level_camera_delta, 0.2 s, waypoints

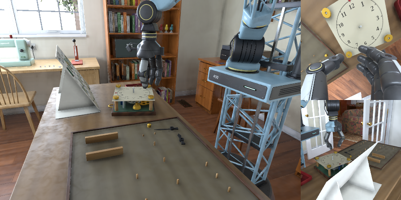R -5 244 816, -1 100 0, 39 0 92, 36, tips 0 -31 176, 30 29 178, 0 29 178, -30 29 178. Base. Camera 396, 1 38 93, 100 -2 0

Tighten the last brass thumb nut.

R485497511500450500499t500499500i500499500m500502500r500500500 B500500500
